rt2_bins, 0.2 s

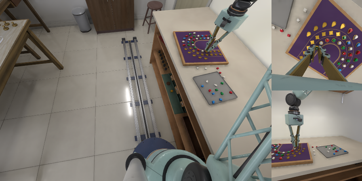R 898 88 63, 0 0 -100, 49 87 0, 12. Base. Camera 36 242 625, 41 23 -88, 50 -87 0

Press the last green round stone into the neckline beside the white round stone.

0 128 128 128 128 128 128 255 128 128 128
